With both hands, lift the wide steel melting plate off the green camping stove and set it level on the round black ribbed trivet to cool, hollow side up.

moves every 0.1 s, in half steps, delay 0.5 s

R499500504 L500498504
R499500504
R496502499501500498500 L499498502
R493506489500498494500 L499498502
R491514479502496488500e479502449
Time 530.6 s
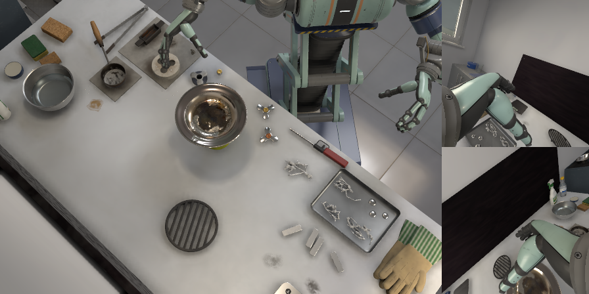C567 R463793442524553418404527489096t515488623i521606624m504606625r487607622e452803555 L609810410418547467477526594096t515512623i521394624m504394625r487393622e690860467

R488520470504494484500e475506441
R483528459505492482500e474510434
R482536451506490479500e473514425
R482546442507490475500e473516419
R483556432510490474500e473520408
R484564423510492474500e475524403
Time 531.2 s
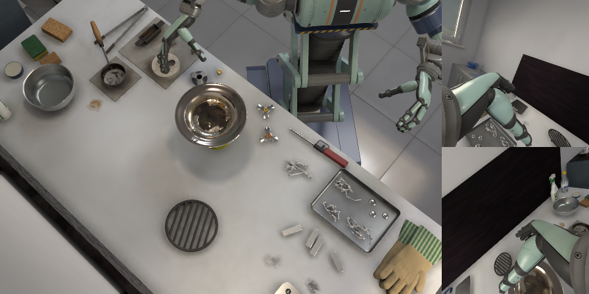C567 R462796438530552420407534487096t515488623i521606624m504606625r487607622e450804551 L610810410418547467477526594096t515512623i521394624m504394625r487393622e690860467

R489576417511490472500e480522396
R493586412513490473500e484524391
R498594409516492476500e488526384
R503602407517492479500e495524378
R508610407518494481500
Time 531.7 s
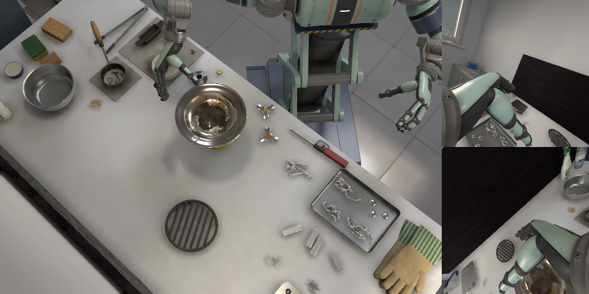C567 R458809421548549427418555483096t515488623i521606624m504606625r487607622e445809537 L610810410418547467477526594096t515512623i521394624m504394625r487393622e690860467

R509616409516496485500
R511618414516496491500e519518377 Le496502500
R511618421517496496500e525514377
R509606426515498501500e533506378 Le497504501
R503604435514500508500e538506382
